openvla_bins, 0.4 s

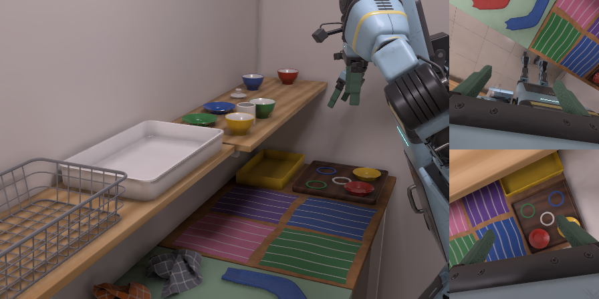R 402 -173 1998, -35 79 50, 55 -26 79, 110. L 291 -129 1289, 0 94 33, 12 -33 94, 110. Base. Camera 842, 0 -94 -33

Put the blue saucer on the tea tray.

99 92 87 129 111 124 255 128 128 128 128 128 128 255 128 128 128
